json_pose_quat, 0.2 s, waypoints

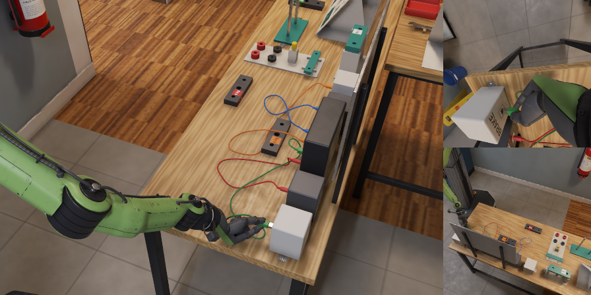R 261 -757 51, 53 -84 -9, -4 8 -100, 1, tips 15 36 124, 16 59 126, 7 44 63, -10 43 56. Base. Camera -462 -795 1042, 69 13 -71, 18 -98 0
{"arm": {"position": [0.261, -0.757, 0.051], "rotation": [0.191, -0.200, 0.710, -0.648], "gripper": 0.001, "thumb": [0.015, 0.036, 0.124], "index": [0.016, 0.059, 0.126], "middle": [0.007, 0.044, 0.063], "ring": [-0.010, 0.043, 0.056]}, "base": [0.000, 0.000, 0.000]}

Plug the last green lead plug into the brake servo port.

{"arm": {"position": [0.260, -0.760, 0.052], "rotation": [0.193, -0.198, 0.708, -0.650], "gripper": 0.000, "thumb": [0.016, 0.050, 0.119], "index": [0.018, 0.044, 0.121], "middle": [0.007, 0.045, 0.063]}}
